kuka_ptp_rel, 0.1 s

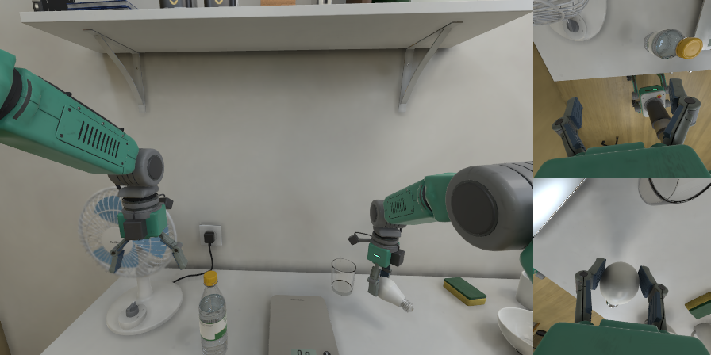R joints 113 4 -8 52 7 -61 135, 677 -370 111, 0 0 -100, 57 -83 0, 50. L joints 140 -4 10 78 -4 -62 12, 589 199 260, 0 0 -100, 0 -100 0, 116. Torso joints 233. Base. Camera 138 -9 558, 97 -8 -23, -8 -100 0

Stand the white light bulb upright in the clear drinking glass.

R: PTP_REL {A1 -0.06, A2 0.01, A3 0.00, A4 -0.09, A5 0.00, A6 -0.04, A7 0.00}
R: GRIP(44.1)
L: PTP_REL {A1 -0.04, A2 -0.01, A3 0.00, A4 -0.06, A5 0.00, A6 -0.03, A7 0.00}
